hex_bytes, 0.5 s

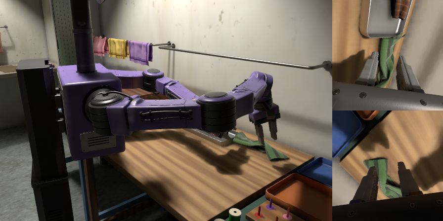R 364 428 956, 24 97 4, -96 25 -16, 39. L 257 462 1084, 59 61 52, 46 -79 40, 36. Base. Camera 536, 0 32 95, 100 1 0

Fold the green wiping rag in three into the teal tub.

8007E781A80080080095F7F480681F8088028039E1B4E800800
